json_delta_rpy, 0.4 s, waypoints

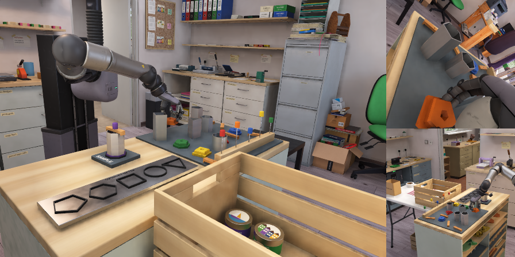R 422 -44 68, 0 0 -100, 84 55 0, 37, tips 13 13 105, 20 62 105, 5 63 105, -8 34 51. Base. Camera 810 -1016 340, -28 92 -28, 95 30 5

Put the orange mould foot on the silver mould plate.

{"arm": {"position": {"x": 9.2, "y": -40.3, "z": 114.4}, "rotation": {"roll": 0.0, "pitch": -0.1, "yaw": -4.2}, "grip": 0.28, "thumb": {"thumb_x": 1.2, "thumb_y": 20.1, "thumb_z": -3.9}, "index": {"index_x": -1.5, "index_y": -10.2, "index_z": -2.0}, "middle": {"middle_x": -0.1, "middle_y": -10.5, "middle_z": -2.7}, "ring": {"ring_x": 0.0, "ring_y": 0.0, "ring_z": -1.7}}, "base": {"forward": -0.1, "left": -0.1, "turn_left": 0.0}}
